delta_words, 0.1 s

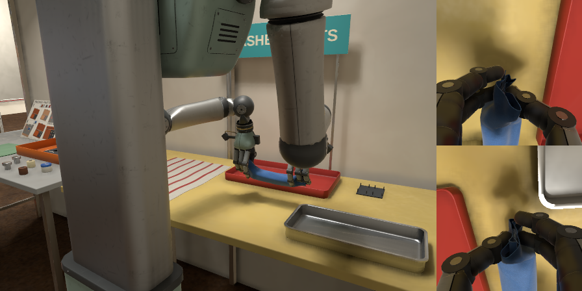R 278 363 997, 11 98 14, -56 18 -81, 2, tips 0 -4 141, 23 15 146, 0 15 143, -23 45 146. L 105 365 1113, 10 99 14, 56 -17 81, 1, tips 0 3 141, 23 -15 147, 0 -15 143, -23 -46 147. Base. Camera 1281, -1 24 97, 100 2 0

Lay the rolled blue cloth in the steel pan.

R right 0 close 2t500508496i500500500m500491496r500500500 L right 0 tipaway 0 close 1t500493496i500500500m500510496r500500500 B500498494
